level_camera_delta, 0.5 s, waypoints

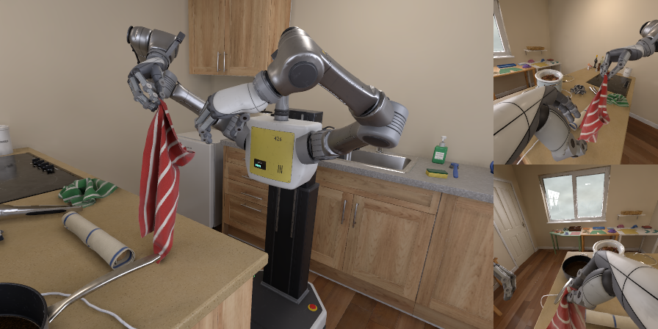R -230 67 769, 43 79 -44, -71 0 -71, 0, tips 17 42 136, 26 55 136, 7 54 136, -11 51 131. L -54 116 660, -20 77 60, 96 3 28, 42, tips 14 -22 134, 25 -80 135, 6 -80 135, -11 -81 131. Base. Camera 1400, 1 28 96, 100 -4 0

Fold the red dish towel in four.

R493493516518495519501t502520493i497489496m499494497r500501500 L514524500519480505500t500500500i500500500m500500500r500500500 B500500500
